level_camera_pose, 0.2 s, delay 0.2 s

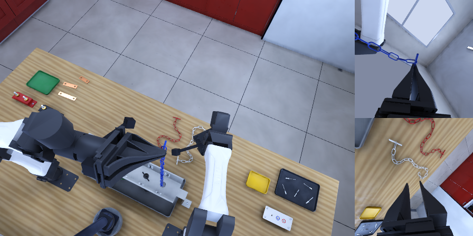R 127 860 309, 3 92 38, -44 -33 84, 27. L -8 449 143, 94 -15 -30, 1 -88 48, 2. Camera 1788, 5 90 44, 100 -6 0
R532715327503592538456467584027 L498612286594485470501412548002

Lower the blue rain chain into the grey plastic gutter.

L498617287594485470501412548000
